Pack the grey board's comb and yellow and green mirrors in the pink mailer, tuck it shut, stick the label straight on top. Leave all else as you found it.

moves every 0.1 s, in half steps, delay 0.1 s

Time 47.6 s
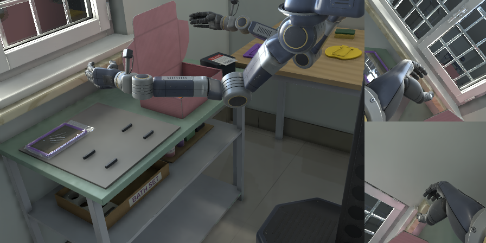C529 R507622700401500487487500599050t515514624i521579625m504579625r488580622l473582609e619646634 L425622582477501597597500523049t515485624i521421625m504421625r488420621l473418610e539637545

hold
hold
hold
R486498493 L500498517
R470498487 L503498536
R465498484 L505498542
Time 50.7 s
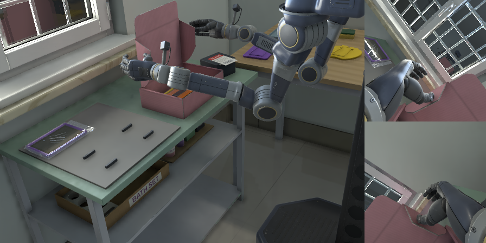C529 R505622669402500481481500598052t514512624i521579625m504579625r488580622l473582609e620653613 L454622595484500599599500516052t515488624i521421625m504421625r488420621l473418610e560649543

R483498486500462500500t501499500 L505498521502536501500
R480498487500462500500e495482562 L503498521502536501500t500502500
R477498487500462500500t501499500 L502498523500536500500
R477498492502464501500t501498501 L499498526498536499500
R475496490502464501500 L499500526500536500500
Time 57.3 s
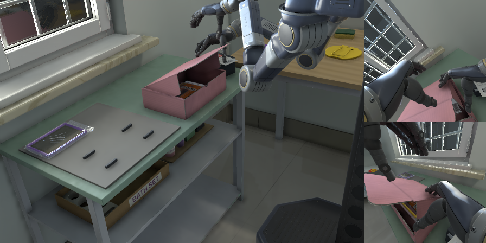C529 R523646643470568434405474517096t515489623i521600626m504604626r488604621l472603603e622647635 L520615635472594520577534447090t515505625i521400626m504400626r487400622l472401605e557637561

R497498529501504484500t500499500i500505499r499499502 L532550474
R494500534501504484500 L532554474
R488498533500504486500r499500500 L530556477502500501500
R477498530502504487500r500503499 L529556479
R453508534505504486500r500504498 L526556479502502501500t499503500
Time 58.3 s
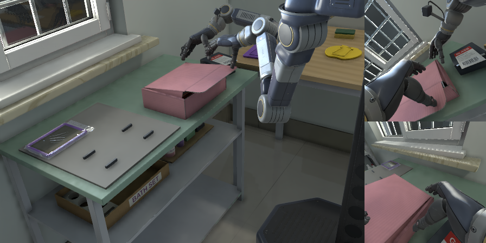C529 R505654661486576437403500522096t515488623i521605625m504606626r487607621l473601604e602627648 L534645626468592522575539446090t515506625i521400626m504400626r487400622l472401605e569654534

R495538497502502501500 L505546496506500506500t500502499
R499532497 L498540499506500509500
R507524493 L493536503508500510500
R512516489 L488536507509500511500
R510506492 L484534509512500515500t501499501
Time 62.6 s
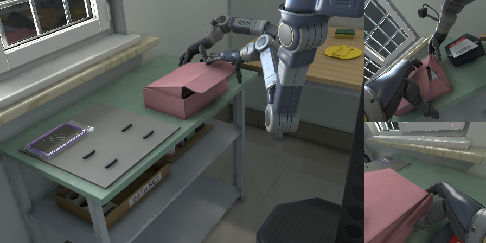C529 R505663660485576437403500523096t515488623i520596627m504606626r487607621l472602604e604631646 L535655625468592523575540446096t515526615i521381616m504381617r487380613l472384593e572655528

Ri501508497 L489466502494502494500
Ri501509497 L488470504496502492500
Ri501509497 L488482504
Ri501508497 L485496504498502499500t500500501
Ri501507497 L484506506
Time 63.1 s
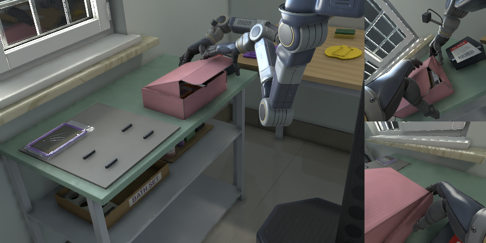C529 R505663660485576437403500523096t515488623i521606624m504606626r487607621l472602604e604631646 L532650626472594520575534444096t516526615i521381616m504381617r487380613l472384593e569654534

L484508509t499500500i500502501m500501501r500501501l500501501
Ri501502499 L482506512502500501500t499496502m500501500r500505504l500505504
L479506513t499493503i500503502m500502501
Ri502498501 L478504512503500502500i500503501
Ri502495502 L478504512503500502500r500502501
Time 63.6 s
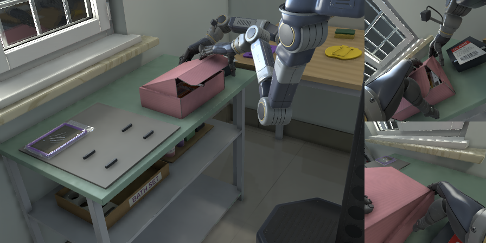C529 R505663661484577438403500524096t515488623i519614621m504607625r487607621l472602603e603630646 L528650629470593523574537444096t515525615i521382616m504381617r487383616l472389597e568653535

Ri503492504 L479506510501500503500t501494503
Ri503490504 L482504509501498503500m500502501
Ri504489505 L483502508502498501500t501496502m500503501
Ri504488505 L486498507503500502500
Ri504487505m499498500 L487498505503500502500
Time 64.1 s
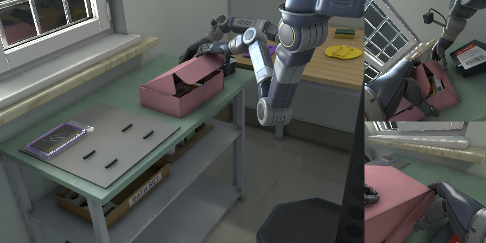C529 R505663661484576437403500525096t515488623i520613621m504607625r487607621l472602603e603630646 L525649632465590526572544446096t516523617i521382616m504381617r487383616l472389597e568653535

Ri504485505 L488498507502498504500
Ri503486505 L488498507501498503500i500502501
Ri503487504m500501500 L487498508502500501500
L484500509502500501500t502497501r500502501
L484500509502498501500t500497501m500499499
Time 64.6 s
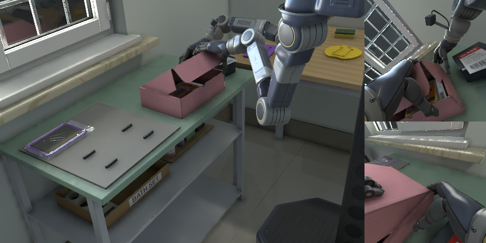C529 R505663661484576438403500525096t515488623i521606624m503606625r487607621l472603603e603630646 L522648634462588528570548447096t515522617i521384617m504383618r487384617l472388597e567653535

Ri502489503 L488502507m500499500
L491504506501500498500
L492506504497500491500r500501500
L496510502491500482500
L496514502486498478500
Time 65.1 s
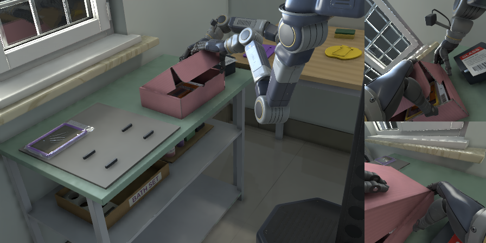C529 R505663661484577438403500525096t515488623i521606624m504607625r487607621l472603603e603630646 L520648635464590526571544445096t515520618i521384617m504382618r487386617l472388596e565652538

Ri502488503 L496514502484498477500
Ri502487503 L498512499489500481500r500501500
Ri502487503
Ri501487503 Lr501502501
Lt499500500
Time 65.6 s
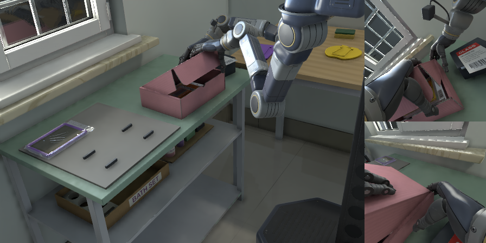C529 R505663661484577438403500524096t515488623i521604624m504607625r487607621l472603603e604630646 L520650635474594520575533443096t515520617i521382616m504381617r487383615l472389597e564650542

hold
Lt497499501r500502501
L496506499494500494500t500499500i500501500m500501500r500501500
L494504498491500489500t501500500i500499500m500499500r500499500
L494504498488500485500t500500499i500499499m500499499r500499499l500499499
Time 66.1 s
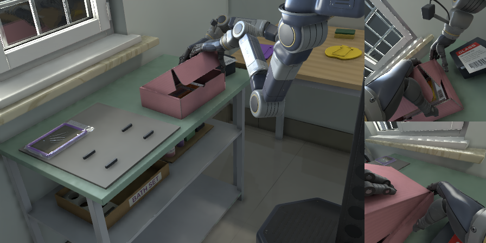C529 R505663660484577438403500524096t515488623i521602625m504607625r487607621l472603603e604630646 L520650635476596517576529442096t515521617i521382616m504380617r487382615l472389597e563649544

L493502500488502482500
L493500500486502481500t500500499
L494500498486502481500
L496500499487500484500
L496504499487500484500t501500501m500503502
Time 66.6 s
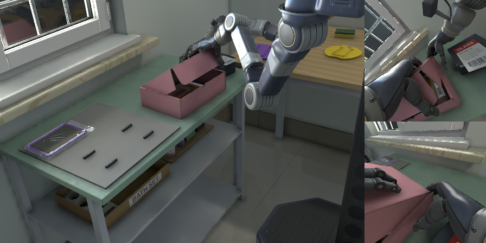C529 R505663660484577438403500524096t515488623i521602625m504607625r487607621l472603603e604631646 L519649635489599508578514439096t517523616i521379614m504377615r487379613l472388596e559645550

L497508498487500484500t499499502i500499500m500502501r500501501l500498499
L497508498488500485500t499495503i500501501m500503501
Ri500490502 Lt498492504m500502501
Lt499491504
Lr500502501
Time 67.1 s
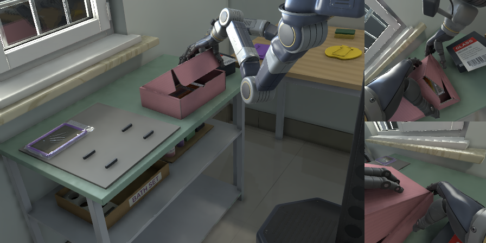C529 R505663660484577438403500524096t515488623i521601625m504607625r487607621l472603603e604631646 L519648635495600503579506439096t516524616i521378614m504377615r487379613l472386595e557642554

Lt500493503m500503501
Lt500494502i500502501r500503501
hold
L499506497496500492500r500502501
L498504499492500490500
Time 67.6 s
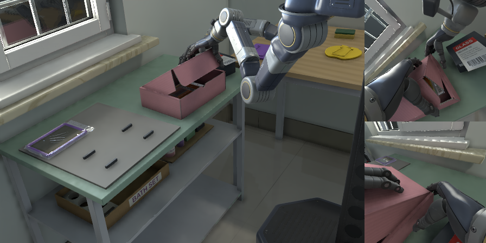C529 R505663660484577438403500524096t515488623i521601625m504607625r487607621l472603603e604631646 L519648635496600503579505438096t516523616i521378614m504378615r487379613l472386595e557642554

L497502498492500490500
Ri501490502 L497500498492500490500t501496502
hold
L498504499
hold
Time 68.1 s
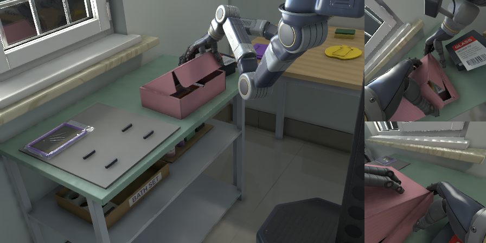C529 R505663660484577438403500524096t515488623i521601625m504607625r487607621l472603603e604631646 L519648635501600499579499438096t516523616i521379614m504379615r488380614l472386595e556640557

hold
L498502499502500501500t500497502m500501501
L496500499504500505500t500499500i500501500m500500501r500501500
L494498501507500507500t500500499i500499499m500499499r500499499l500499499
L494496501508500510500t500498501i500501501m500501500r500499500l500501500
L496494499508500510500m500502501
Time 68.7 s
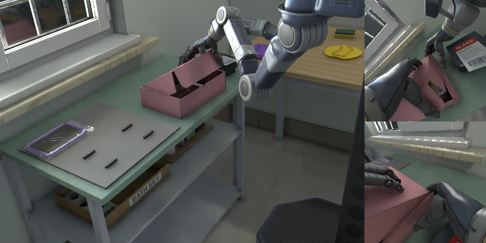C529 R505663660484577438403500524096t515488623i521601625m504607625r487607621l472603603e604631646 L518648636496600503578505438096t517525615i521379614m504379615r488380613l472386595e557642554

Ri500490502 L498494499508500510500t498501500m500503503r500501501l500498498
L502494497509500508500t498497502i500499500m500498500r500503502l499497498
L503496495507500507500t498493504i500500499m500499499
Ri500491502 L504498493506500509500t499493503
L504498493506500509500t499492504i500502501m500501500r500501501l500501500
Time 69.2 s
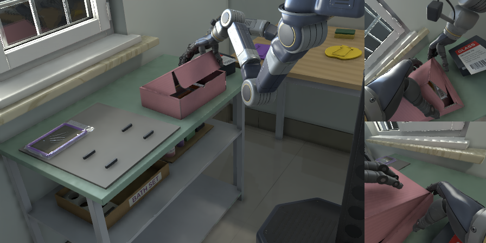C529 R505663660484576438403500524096t515488623i521599626m504607625r487607621l472603603e604631646 L518646636488599509578515439096t516526616i521380615m504379616r488382615l472386595e558644551

L506500494508500510500l500501501
Ri500493502 L506500494508500510500t499493503r500501500
Ri500493501 L504500493508500510500
L503500495508500510500
Ri500494501 L501502496509500511500
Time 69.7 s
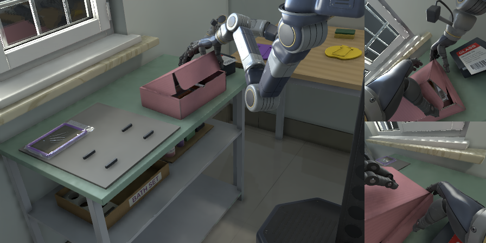C529 R505663660484576438403499524096t515488623i521598626m504607625r487607621l472603603e604631646 L519646635480597515576525440096t516523617i521382616m504380616r488384616l472387596e561648546

L501502498509500511500
Ri500493502 L501504498509500511500
Ri501494501 L501504498509500511500t500495502
L499504497508500510500
L499504497504500508500
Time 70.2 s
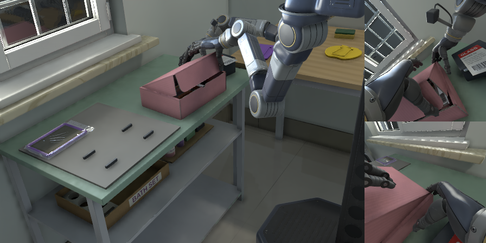C529 R505663660484576438403500524096t515488623i521598626m504607625r487607621l472603603e604631646 L519647635471593523573537443096t515522617i521382616m504380616r488384616l472387596e564650541

Ri500495501 L499504497504500505500
Ri500494502 L501504498504500505500
Lr500500501
Ri500494501
Ri500495501 Lm500501500
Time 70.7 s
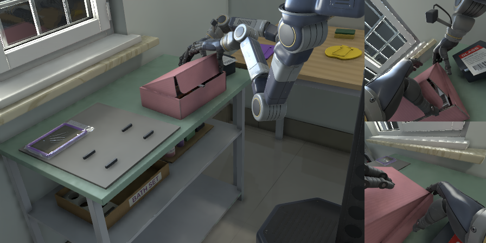C529 R505663660484576438403499524096t515488623i521599626m504607625r487607621l472603603e604631646 L519648635468591525572540443096t515521617i521382616m504380616r488383616l472387596e564651539

Ri500497500 Lt500495502r500501500
Ri501501499
Ri501503499
Ri501505498
Ri501506498
Ri501507498
Ri501507497
Ri501507497 Li500501500m500500501
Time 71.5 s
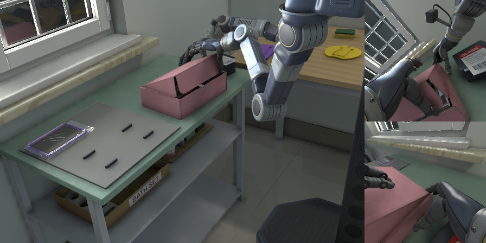C529 R505663660485576437403500524096t515488623i521601626m504607625r487607621l472603603e604631646 L519648635468591525572541443096t515521618i521382616m504381616r488384616l472387596e564651539

Ri500506498
Ll500501500
Ri500505498
hold
hold
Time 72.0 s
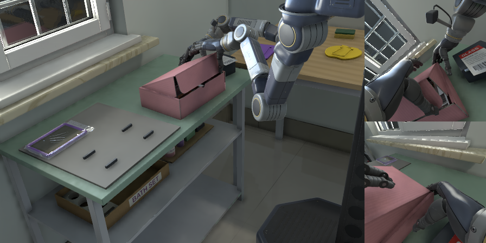C529 R505663660485576437403500523096t515488623i521608623m504607625r487607621l472603603e604631646 L519648635468591525572540443096t516520618i521383616m504381617r488384616l472388596e564651539

Ri501500500
Li500500501l500500501
Ri500499500 Lt499496502
Lm500501500
Lt499495502i500501500r500501501
Ri500499500 Li500501500
Lm500501501
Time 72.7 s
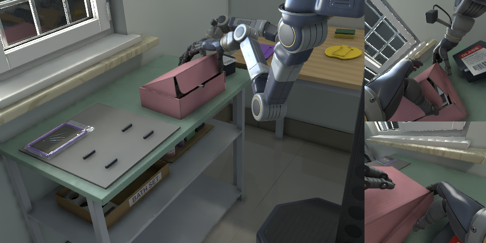C529 R505663660485576437403500523096t515488623i521606624m504607625r487607621l472603603e604630646 L519648635468591525572540443096t515520618i521384617m504382617r488385617l472388597e564651539

Ri501500500
Ri501500500 Lt500495502
hold
Ll500501500
hold
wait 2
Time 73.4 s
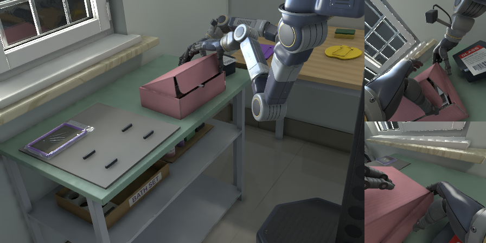C529 R505663660485576437403500523096t515488623i521606624m504607625r487607621l472603603e604630646 L519648635468591525572540443096t516520618i521384617m504382618r488385617l472389597e564651539

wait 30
Ri501499500
hold
hold
Ri501501499
hold
Ri500502499
Ri500503498
hold
hold
Ri501503498
Ri501504498
Ri501504498
Ri501504498
hold
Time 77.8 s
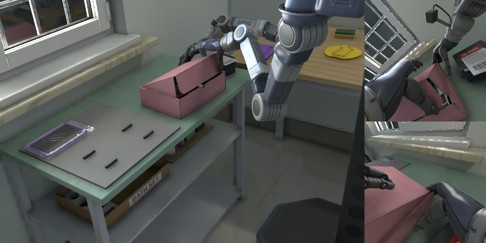C529 R505663660485576437403500523096t515488623i521607623m504607625r487607621l472603603e604631646 L519648635468591525572541443096t515519619i521384617m504382618r488385617l472389597e564651539

hold
hold
Ri500504498
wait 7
Ri501504498
hold
hold
Ri501503498
hold
hold
L502498494502502501500
L506498492503502502500
L507496490504502505500
Ri500502498 L508496488506502506500
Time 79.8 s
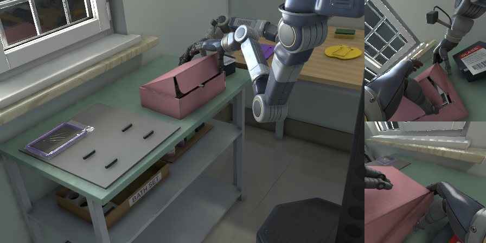C529 R505663660485576437403500523096t515488623i521608623m504607625r487607621l472603603e604631646 L520647634467590527570543443096t516518619i521384617m504382618r488385617l472389597e565652537

L509496487506500506500
L509498487506500506500
L509498490504502508500
L509498490504502505500
L508496491502500504500
